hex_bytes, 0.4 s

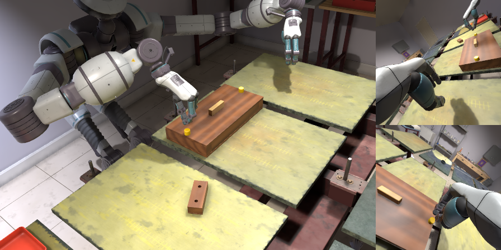R -58 732 1057, 0 100 0, 78 0 -63, 0, tips 18 52 151, 32 65 155, 4 66 155. L 371 724 1422, -2 97 -26, 7 26 96, 38, tips 21 -29 153, 30 -87 155, 6 -87 155. Base. Camera 863, -4 59 81, 100 7 0

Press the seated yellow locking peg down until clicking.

6AA69C6888008008008F98086BB8077FA95580180D9257F6800800800800800800AEB800800800800800800800800800800800800
